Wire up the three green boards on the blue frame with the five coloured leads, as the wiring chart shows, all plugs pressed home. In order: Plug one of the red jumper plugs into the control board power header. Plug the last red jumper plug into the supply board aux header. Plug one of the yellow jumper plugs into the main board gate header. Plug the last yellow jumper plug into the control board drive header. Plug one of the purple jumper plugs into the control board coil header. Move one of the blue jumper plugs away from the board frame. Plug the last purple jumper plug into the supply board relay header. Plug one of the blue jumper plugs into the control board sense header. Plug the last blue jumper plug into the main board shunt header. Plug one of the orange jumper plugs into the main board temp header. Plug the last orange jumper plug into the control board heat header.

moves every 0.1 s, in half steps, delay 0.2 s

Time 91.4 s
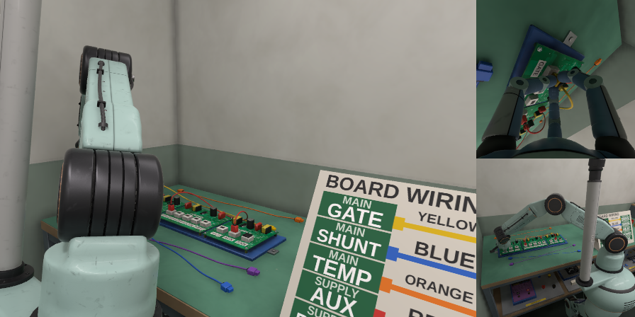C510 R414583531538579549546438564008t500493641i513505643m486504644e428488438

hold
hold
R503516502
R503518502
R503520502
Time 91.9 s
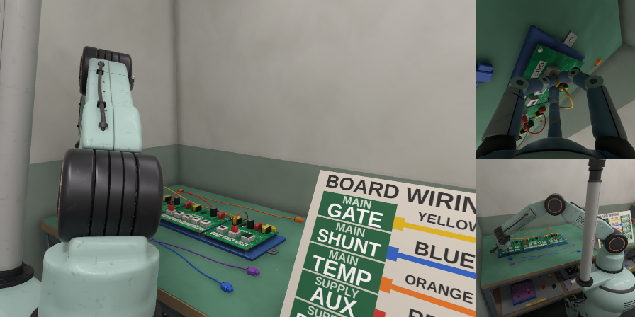C510 R414584531538579549546438564008t500493641i513506643m486505643e428488438

Rm527495485
Rt500501499
R503514502
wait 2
R503510502i487496494m513496494
R502506501t500500501i499500500m501500500
R502504501t500498500i502501500m498501500
R502500501t500496500i503502500m497503500
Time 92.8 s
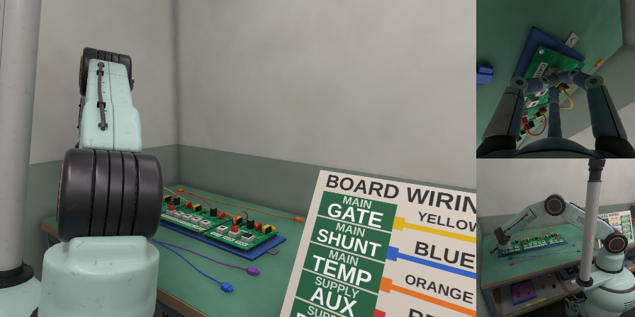C510 R414585531538579549546438564008t500493641i514505643m486504643e428489438

R502496501t500495500i503502500
R502492501m498502500
R500484500t500495501i501501500
R500476500t500492503i501503502m499503502
R500464500t500491504i502503502m498504502
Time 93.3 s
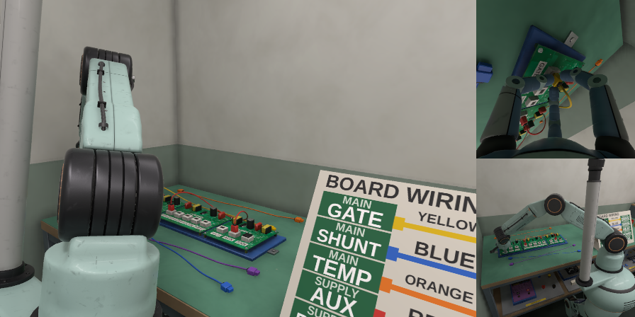C510 R415584532538579548546439564017t500488641i517507643m482507644e428488438

R501452498498500499500t500493503i503503502m498504502
R515442494491496496500t500495502i502502501
R536438489482492491500
R569452482470486487500t500498501i501502501m499501501
R596470475461480486500i501501501
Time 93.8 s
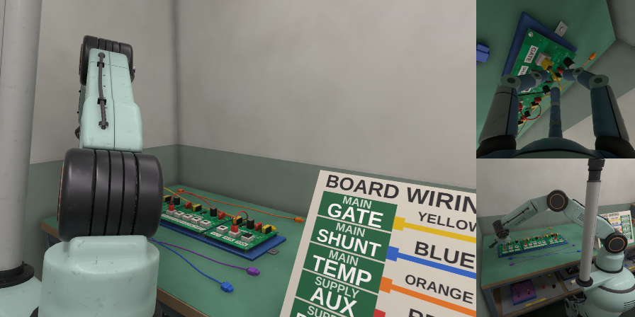C510 R416573531538580547544440566029t500478646i520510646m480511646e430482435

R610484470455478486500
R611492468452480487500
R613496470450478487500
R612500471449478492500
R614500471448478496500
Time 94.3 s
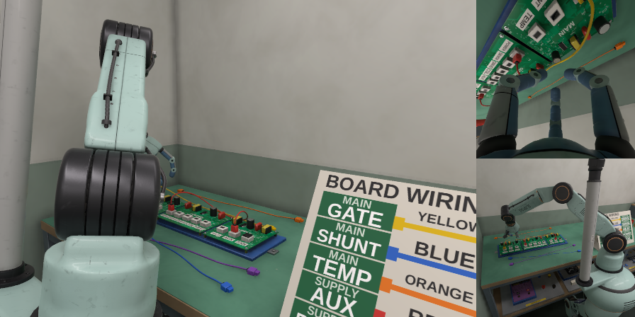C510 R441565523542587524524464590032t500476647i521512647m479512647e442476434

R613498470447478498500
R611498468448478499500
R613500470448478503500
R613498470448478506500
R612500471448478509500
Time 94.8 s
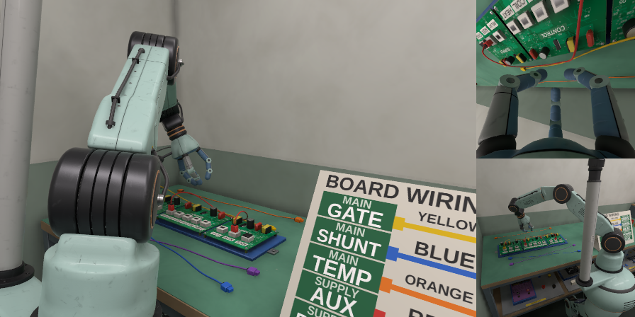C510 R472565514544589491502510600032t500476647i521512647m479512647e455481439

R613502470449476512500
R611508468452476514500
R604524468452478517500
R594542468454478518500
R566558475466482515500
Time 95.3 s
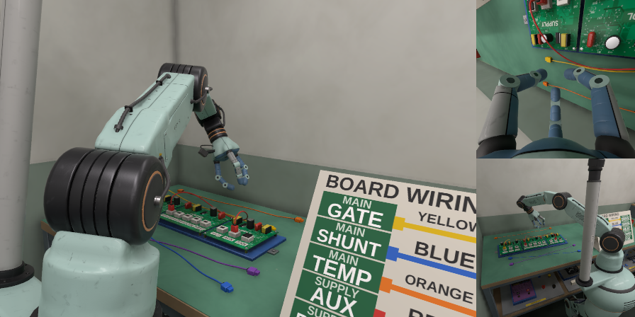C510 R503565505541581459477553582033t500476647i521512647m479512647e470496446

R535560484478488509500
R513550492489494504500
R504536498
R500522500
R498514499
